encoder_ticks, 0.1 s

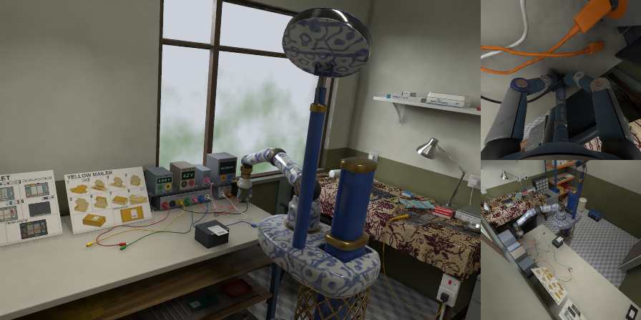R joints 22 76 19 42 -21 61 64, 690 -175 16, 6 -1 -100, 30 -95 3, 13, tips 0 -15 146, 13 7 144, -12 7 145. Torso joints 528. Base. Camera -876 1141 818, 75 -61 -26, -61 -79 9
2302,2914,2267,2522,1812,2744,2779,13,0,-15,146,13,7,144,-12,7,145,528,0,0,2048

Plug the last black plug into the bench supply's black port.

2323,2845,2255,2683,1801,2591,2817,0,0,-11,145,11,6,144,-8,4,143,528,0,0,2048
